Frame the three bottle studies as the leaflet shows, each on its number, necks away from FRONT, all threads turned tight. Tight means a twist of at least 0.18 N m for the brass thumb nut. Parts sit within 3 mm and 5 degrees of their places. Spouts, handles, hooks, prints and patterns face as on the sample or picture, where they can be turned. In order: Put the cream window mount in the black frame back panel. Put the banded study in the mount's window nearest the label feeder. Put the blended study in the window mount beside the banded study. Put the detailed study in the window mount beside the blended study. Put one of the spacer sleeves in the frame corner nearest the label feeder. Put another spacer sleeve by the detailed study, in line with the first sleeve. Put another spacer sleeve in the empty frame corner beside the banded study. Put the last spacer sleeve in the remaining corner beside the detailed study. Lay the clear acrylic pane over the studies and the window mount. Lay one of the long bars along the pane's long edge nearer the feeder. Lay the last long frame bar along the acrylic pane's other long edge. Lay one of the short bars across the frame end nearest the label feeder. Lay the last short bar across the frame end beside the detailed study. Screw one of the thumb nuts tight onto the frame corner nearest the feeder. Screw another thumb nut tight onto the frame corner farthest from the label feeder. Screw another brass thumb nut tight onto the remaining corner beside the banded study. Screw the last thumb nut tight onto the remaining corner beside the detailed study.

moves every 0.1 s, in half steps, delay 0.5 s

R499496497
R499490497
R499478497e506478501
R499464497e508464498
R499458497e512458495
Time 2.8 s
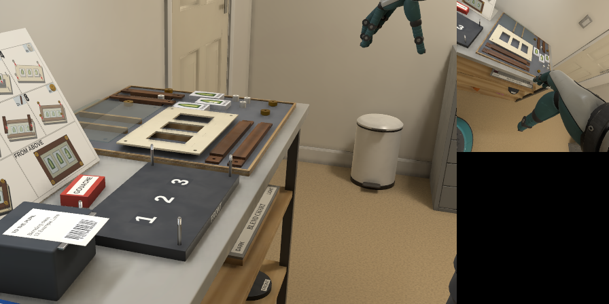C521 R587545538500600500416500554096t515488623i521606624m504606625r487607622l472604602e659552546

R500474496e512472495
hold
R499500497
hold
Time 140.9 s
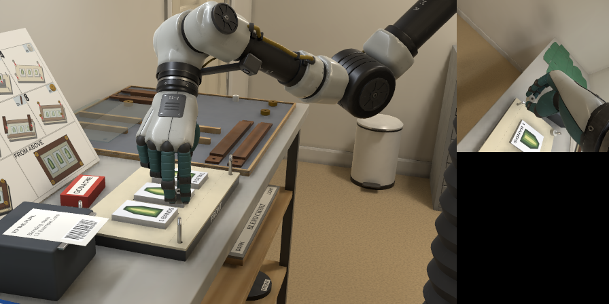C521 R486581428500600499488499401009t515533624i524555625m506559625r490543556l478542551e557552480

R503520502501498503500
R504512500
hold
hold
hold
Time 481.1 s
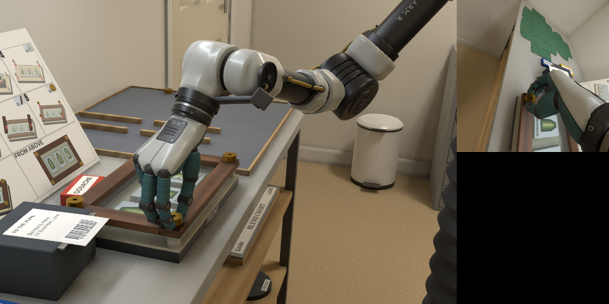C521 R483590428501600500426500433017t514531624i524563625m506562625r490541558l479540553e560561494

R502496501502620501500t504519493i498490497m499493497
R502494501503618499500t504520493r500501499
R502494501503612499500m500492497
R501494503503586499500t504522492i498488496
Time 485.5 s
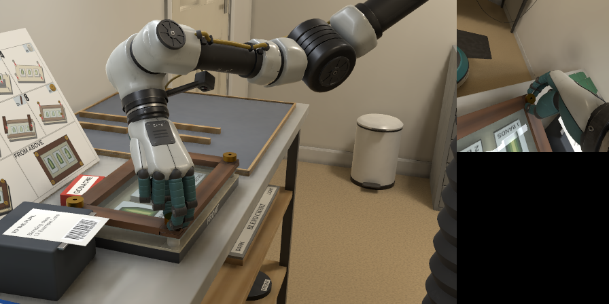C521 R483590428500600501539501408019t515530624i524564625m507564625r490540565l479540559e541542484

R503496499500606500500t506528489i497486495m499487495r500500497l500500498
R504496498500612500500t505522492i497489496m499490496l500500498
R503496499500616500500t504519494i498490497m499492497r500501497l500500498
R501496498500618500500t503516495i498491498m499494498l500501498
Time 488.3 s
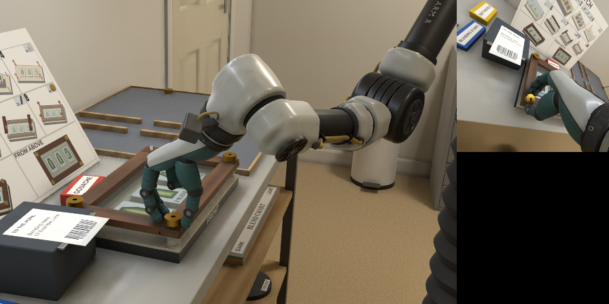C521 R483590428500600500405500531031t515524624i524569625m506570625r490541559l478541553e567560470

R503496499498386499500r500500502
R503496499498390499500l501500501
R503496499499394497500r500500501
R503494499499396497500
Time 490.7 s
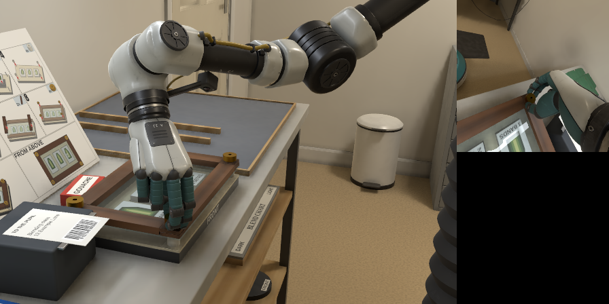C521 R483590428500600501531501405016t514532624i524563625m506563624r490540564l479539557e542544487

R503496499500610500500t503517494i498490497m500492497l500500498
R501496498500616500500t503514496i498491498m501494498r500501497l500501498
R501496498502620501500t502513496i498492498m501495498
R501496498502622501500t501512496l500501499
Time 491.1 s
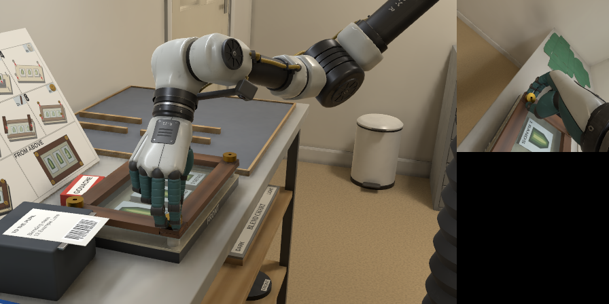C521 R483590428501600501464501407016t515532624i524564625m505562625r490540560l479540554e552554499

R503496499503622499500t501512497i499493498m500496499r499501499l500501499
R502496501503620499500
R502496501503622499500t502516495i499492497m500494498r500502499
R502496501503620499500t503516495l500501500
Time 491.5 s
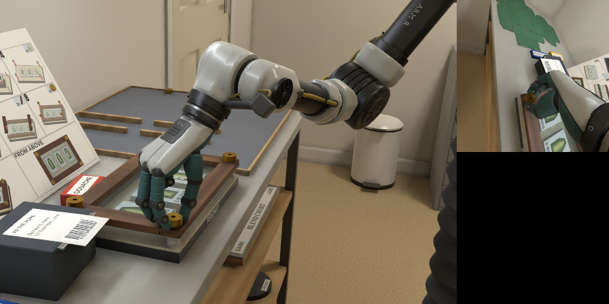C521 R483590428501600499409500458017t515531624i524563626m506562625r490541557l479540552e563562490

R502496501503616499500t503515496m500496498
R502496501503610499500
R502494501503586499500t503516495m499495498
R502494501501548498500t504517495
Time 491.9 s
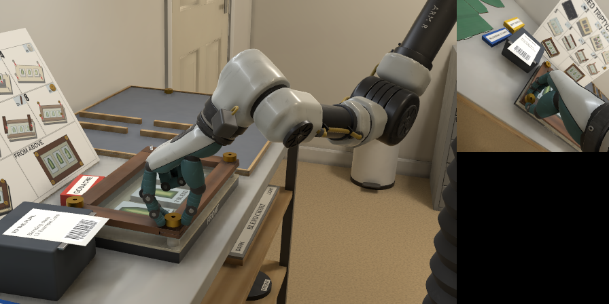C521 R483590428500600499407501537018t515530624i524563625m506562625r490542556l478541551e567560469

Rt504518495i498492498m500494498
R502494504500502500500t505519494m500493497
Ri498491497
Rt504518494
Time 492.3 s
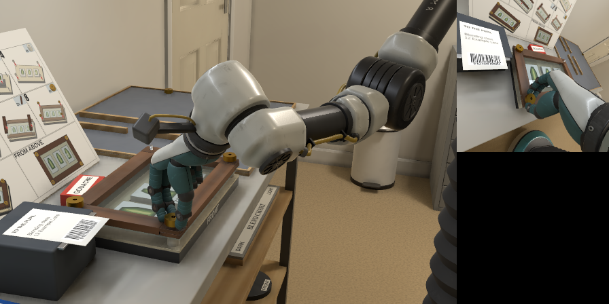C521 R483590427500600500454500589018t514530624i524563625m506562625r490543556l478542551e560546453

Rt502513496i499494498m500496498
R501496503501498498500t501504499i500498500m500499500
R501496503501488498500t500499500i500501500m500501500
R501496503500456500500t500497500i500503500m500503500
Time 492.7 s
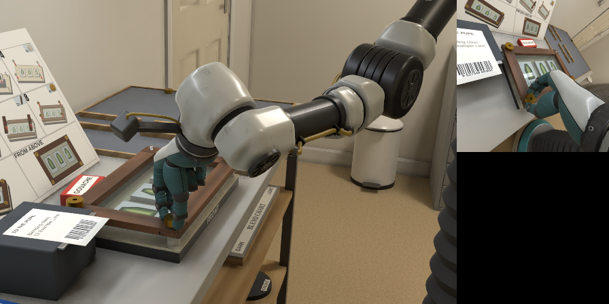C521 R483590427499600500461500592017t515530624i523563625m506562625r490543556l478542551e559544452

R502496501498422499500t500496500i500505500m500505500
R503498502498394499500t500495500i500506500m500507500r500500503l501498502
R503496502500382500500i500504500r500499504l500499503
R503496502502378501500t500499500m500503500r500498507l501498505
R504496500500378500500l500499503
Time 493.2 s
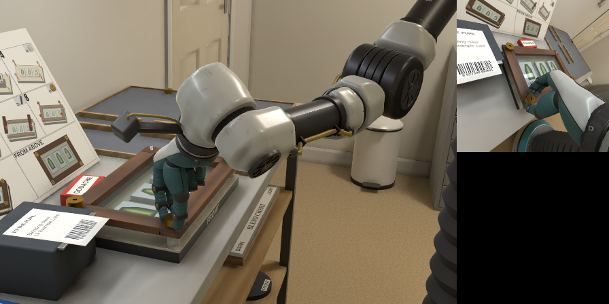C521 R483590427500600500451500587022t515527624i524564625m506564625r490543556l478542551e560547454

R503496499500378500500r499500503l501498503
R503496499498378499500r500500502l500499503
R503496499498380499500r500500502
R503496499498382499500
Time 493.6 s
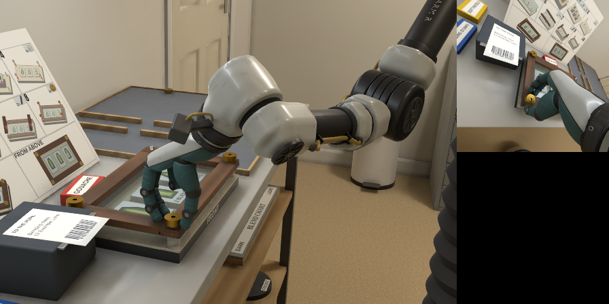C521 R483590428500600500405500530032t515523624i524570625m506570625r490542560l478541554e567561471

R503496499498386499500r500499501l500500502
R503496499498390499500r500499501
R502496501498394499500
R500496500498398499500
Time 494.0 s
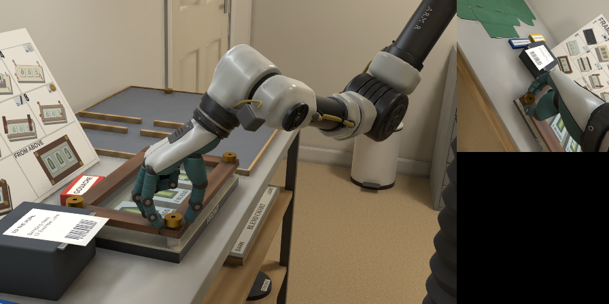C521 R483590428501600501413501450031t515524624i524570625m506570625r490541564l478539558e562562491

R500496500499400497500
R501494498499400497500
R503494499498408499500
R505494499498440499500
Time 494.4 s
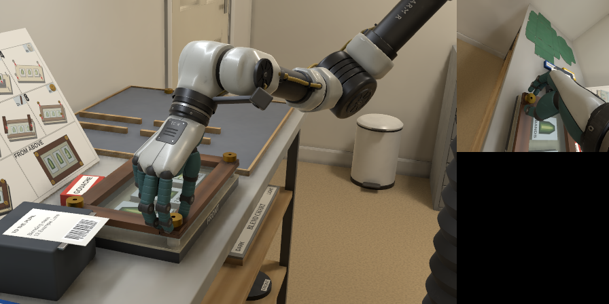C521 R483590428500600501463501407031t515524624i524570625m506570625r490540566l478539560e551554499

hold
hold
hold
hold
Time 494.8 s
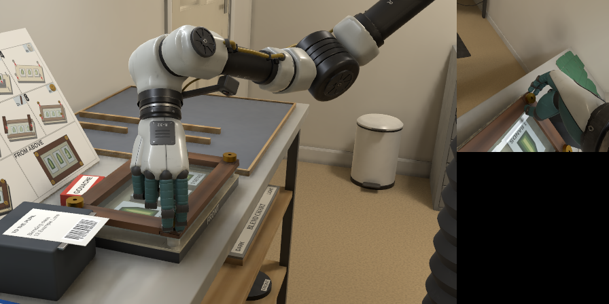C521 R483590428500600501529501404031t515524624i524570625m506570625r490540566l478539560e542543485

hold
hold
R503496499
Rt500505500i500495500m500495500
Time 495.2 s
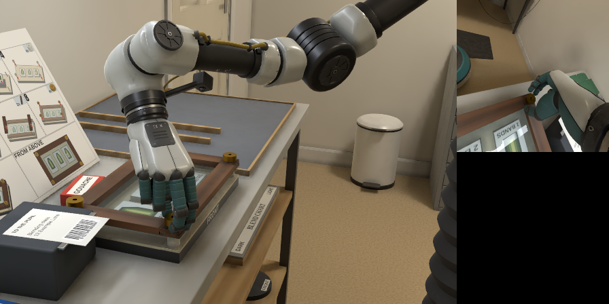C521 R483590428500600500546500411031t515524624i524570625m506570625r490540566l478539560e540540482

R503496499m500490500
R503494499500502500500t500505500i500495500m500496500
Rt500504500i500495500m500495500
R503496499500504500500t500500499i500497500m501500500
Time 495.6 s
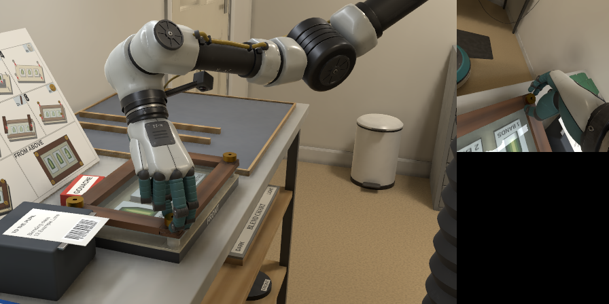C521 R483590428500600500546500411031t515524624i524570625m506570625r490540566l478539560e540540482

R503496499t501516495i499493498m500492497r500500499l501501498
R503496499499508502500t503532487i498486494m499486493r500500497
R502496501501538503500t505542479i497480491m499481490l501500497
R502496501502570501500r500500497l501500497
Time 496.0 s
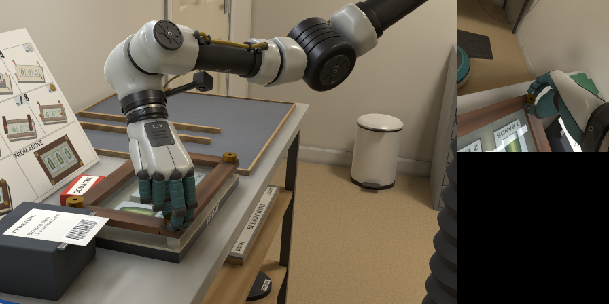C521 R483590427501600501545500411021t515528625i524565626m506564625r490540566l478539560e540540482

R504494500500592500500t506540479i496480492m498481491r500500497
R504494500498600499500t507539480m496481491r500500497l500500498
R504494500499606502500t508536482i497482493m498483492r500500497l500500498
R501496498499606502500t507533485i498482494m502486494r500500497l500500498
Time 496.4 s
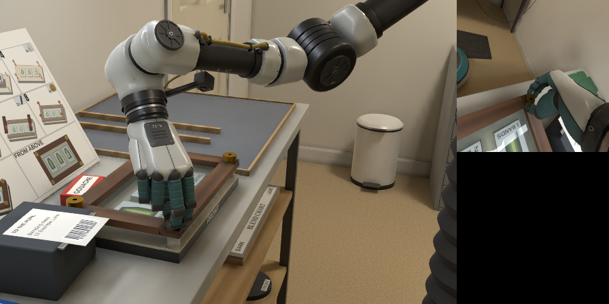C521 R483590427500600500541500409016t515531624i524563625m506561624r490540564l479540558e542543485

R504496498500608500500t505529488i498484495m501488495l500501498
R504496498500614500500t504527489i497486495m500489495r500501498l500501498
R502496497500618500500t504524492i498488496m500490496l500501498
R502496497502620501500t503520493i499490496m500492496
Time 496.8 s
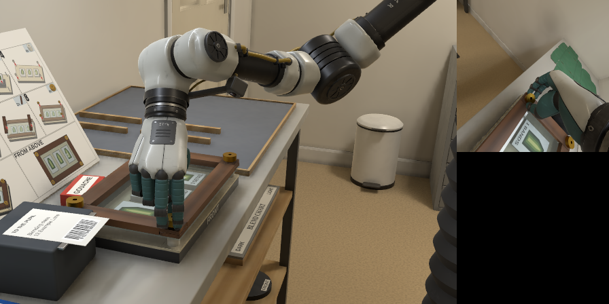C521 R483590428501600501480501402015t514532624i522563625m504560624r490540561l479539555e550553498

R502496497503622499500t503519494i499491497m500493497r499501499l500501499
R502496497503622499500t504518494m500494497
R502496497503624499500t505521493i498490497m500492497r499501499
R502496497503624499500t506526490i498489496m500489495r500502499
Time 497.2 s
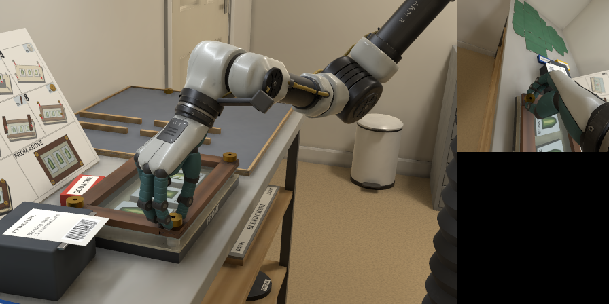C521 R483590428501600499414500450016t515531624i523563625m506560625r491540558l479541552e562562492

R501496498503622499500t507528489i498487496m499488495
R501494498502616501500m499488494
R501494498502598501500
R501494498501560498500
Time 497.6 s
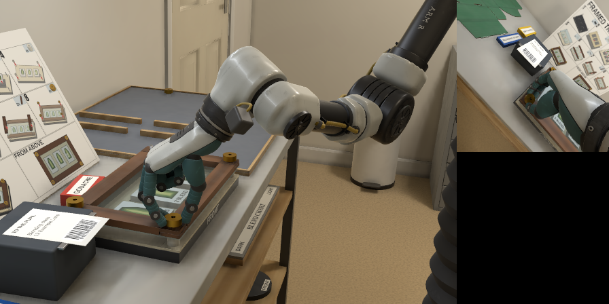C521 R483590428501600499402501519017t513530624i524562625m506561625r490541557l478541551e567561471

Rt509526490i497489496m500489495
hold
Rt509524491
R503496499500500500500t509524491
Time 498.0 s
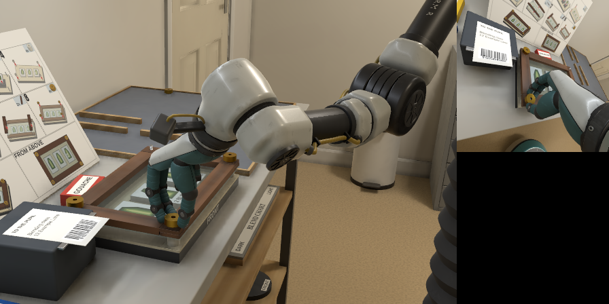C521 R483590427499600499444500583016t512531624i524562625m505561625r490543556l478542551e561547454

hold
hold
hold
hold
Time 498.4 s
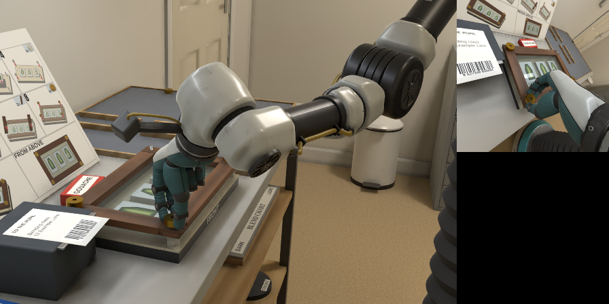C521 R483590427500600500459500591016t513531624i523562625m506561625r490543556l478542551e559544452

R500496500501498498500t504513497i499494498m500495498
R500494500501490498500t499500500i500499500m500499500
R500494500501458498500t500498500i500502500m500502500
R500496500499422497500t501496500i500504500m500504500
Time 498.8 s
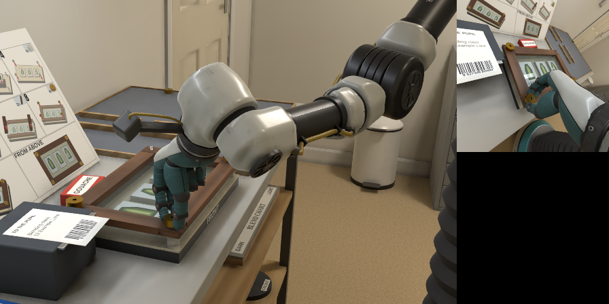C521 R483590427499600499459500591016t514531624i523562625m506561625r490543556l478542551e559544452

R504496500501394498500t502494500i500507500m500507500r500499502l500499501
R504496500500384500500m501507500r500497503l500499504
R506496501500378500500t501498500i500503500r500498506l500499503
R503496502500378500500m500502500r500499504l501499505
R502496501499378502500l500500503
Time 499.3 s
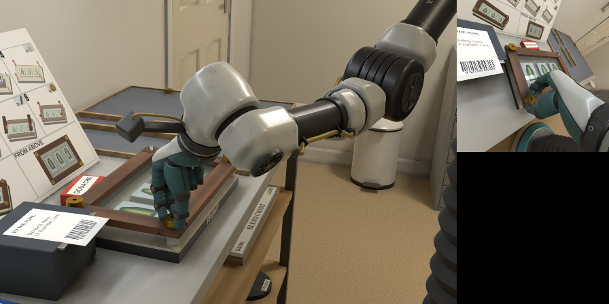C521 R483590427500600500444500583021t513528624i523564625m506563625r490543556l478542551e562551457

R503496499497380501500m500499500r500500502l500500503
R503496499498380499500r500500502
R503494499498382499500r500500502
R502494501498386499500r500500502l501500501
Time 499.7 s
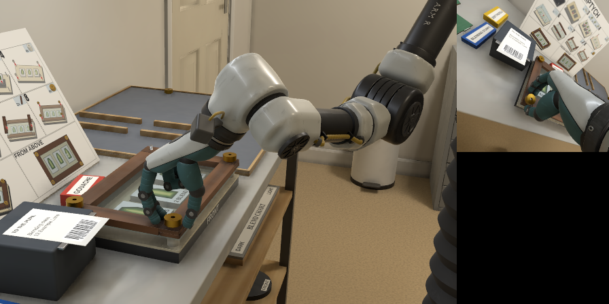C521 R483590427501600500402501519032t515523624i523570625m506570625r490540561l478540554e567562475

R502496501498390499500r500500502
R502496501499394497500r500500502
R501494498499396497500l500499501
R501494498499400497500
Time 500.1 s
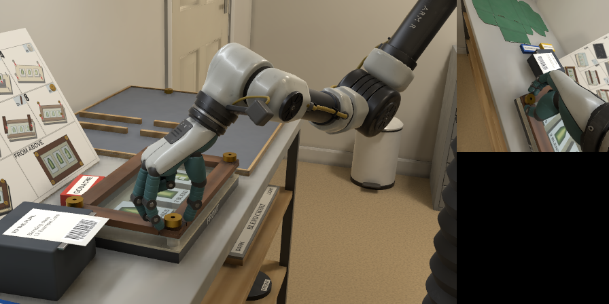C521 R483590427500600501425500434031t515524624i523570625m506570625r490540564l478540558e559560494

R501496498498404499500
R503496499500412500500
R504494500500438500500
hold
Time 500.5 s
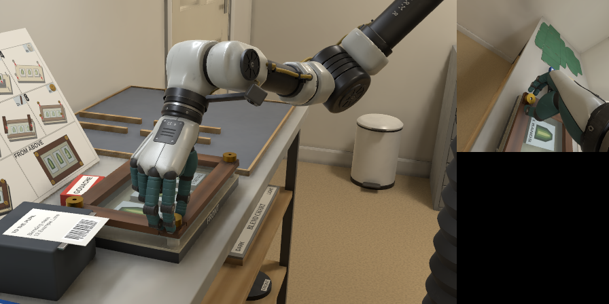C521 R483590428500600501479501402031t515524624i523570625m506570625r490540566l479540559e548551497

R505494503500494500500
hold
R503496502
hold
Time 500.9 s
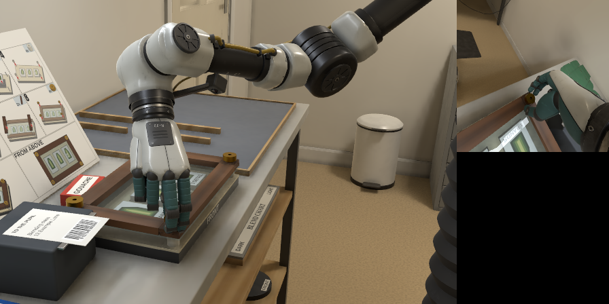C521 R483590427500600500544500410031t515524624i523570625m506570625r490540566l478539560e541541482

hold
hold
hold
R504494500
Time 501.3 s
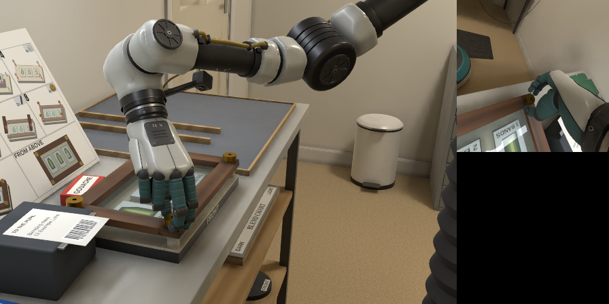C521 R483589427500600500546500411031t515524624i523570625m506570625r490540566l478539560e540540481

hold
hold
hold
Rt500505500i500495500m500496500
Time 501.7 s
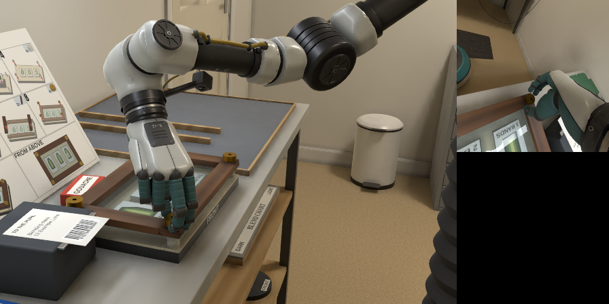C521 R483590427500600500546500411031t515524624i523570625m506570625r490540566l478539560e540540481

R503498502500502500500
Rt500505500i500495500m500496500
R503496502500504500500t500504500i500495500m500496500
Rt500499500i500495500m500496500
R503496499499508502500t500501500i500499500m500501500
R503496499499538502500t502517495i499492497m500494497r500500499l500500499
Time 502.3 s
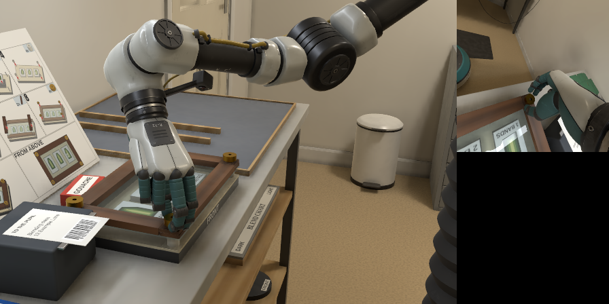C521 R483590427500600501545500411024t515527624i523566625m506566625r490540566l478539560e540540481

R503496502500572500500t504534486i498485494m499487493r500500497l501500497
R505496503500594500500t506543478i497479491m499482491
R504496500500600500500t508540479r500500497l501501497
R504494498499586502500t510539480i495478491m499481491r500500497l501500498
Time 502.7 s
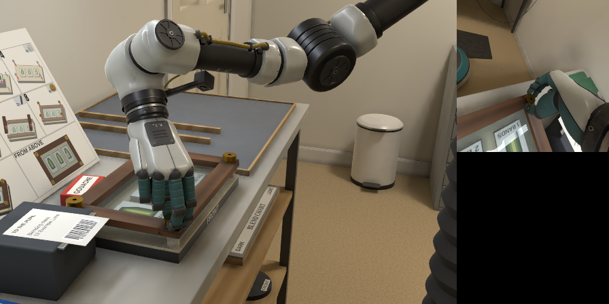C521 R483590427500600500543500410021t515527625i524563626m506564625r490540566l478539560e541541482

R504494498499568502500t511537481i495480491r500500497l500500498
R504494498500556500500t512535483i496481492m499483492r500500497l500500498
R501494498500552500500t510532486i498482493m501486494r500500497l500500498
R503494499500550500500t510528488i497485494m501487495l500501498
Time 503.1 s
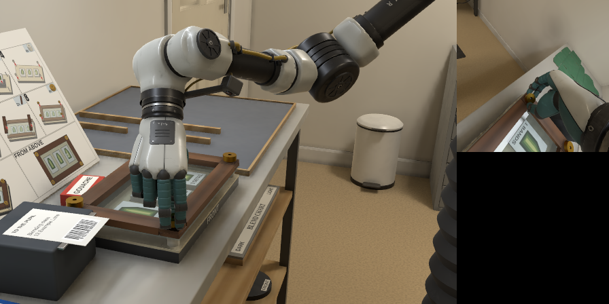C521 R483590428500600501489501401015t510532623i526561625m506563624r490540563l479539556e548551497

R504494498500550500500t510526490i497486495m501489496r500501498l500501498
R504494498500550500500t509524491i497487495
R504494498502552501500t509522492i497488496m500490496r500501499l500501499
R504496498502552501500t509521493r499501499l500501499
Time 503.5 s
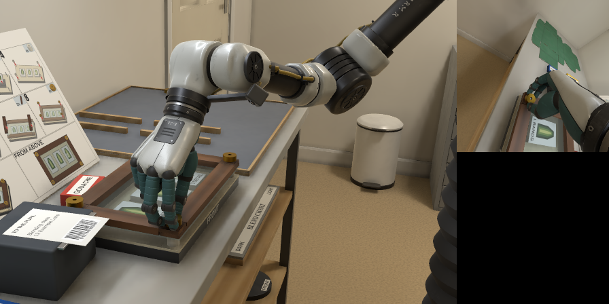C521 R483590428501600500449500414015t511532623i525562625m505562624r490540559l479540554e554556499

R504496498502552501500t510521493
R504496498500550500500t510523492r499501499
R503496499500550500500t510525491i497487495m499489495r500501499
R503496499501540498500t511526490i497486495m499488495r500502499
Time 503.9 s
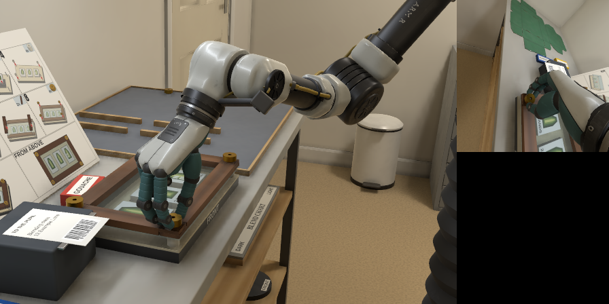C521 R483590428500600500424500435016t512531624i525562625m507563625r491541557l479541552e560560495

R503494499503528499500t511528489m499487494
R503496499503520499500i497485495
R503494499500518500500t512529489
R503494499500518500500
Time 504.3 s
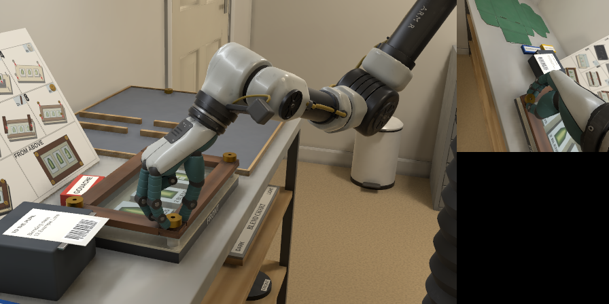C521 R483590428500600499407500464017t512531624i524562625m507563625r490542556l478542551e564563488

R502496501500518500500t510528489
R502496501502518501500t505525490i498487495
R503496502502518501500t504524490i498488495m499487494
R503496502500518500500t504524491
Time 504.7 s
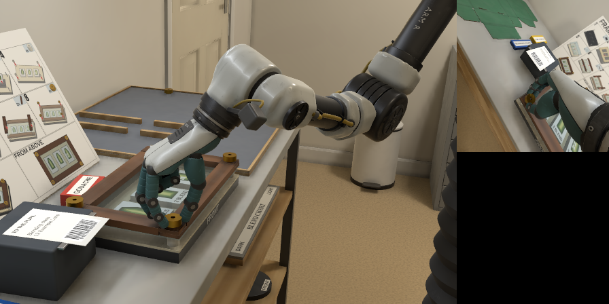C521 R483590427501600499402500481016t517531624i523561625m506563625r490543556l478542551e566563483

R502496504500518500500i498489496
R502496504500518500500t506525490i498488496m499485494
R502496504502518501500
R502496504500518500500
